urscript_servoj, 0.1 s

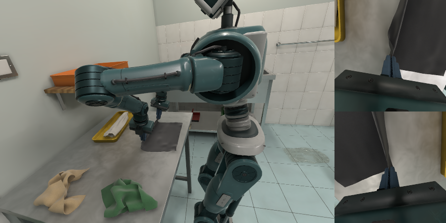R joints 74 52 -105 117 53 -67 -14, 410 -200 873, 25 0 -97, 97 -1 25, 2. L joints 93 24 -126 109 63 -42 8, 412 43 876, 20 -25 -95, -98 -3 -20, 2. Torso joints 466. Base. Camera 64 645 1330, 29 -86 -42, -96 -27 -10
servoj([1.2914, 0.9018, -1.8254, 2.0463, 0.9272, -1.1653, -0.2365]) # right
rq_move(249) # right
servoj([1.6197, 0.4235, -2.2038, 1.9079, 1.1079, -0.7310, 0.1462]) # left
rq_move(250) # left
set_torso([0.466])
set_base([0.000, 0.000, 0.0000])

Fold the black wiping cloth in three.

servoj([1.2632, 0.9231, -1.8400, 2.1053, 0.8228, -1.1699, -0.1682]) # right
rq_move(254) # right
servoj([1.6248, 0.4101, -2.2257, 1.9480, 1.0578, -0.7501, 0.0718]) # left
rq_move(255) # left
set_torso([0.467])
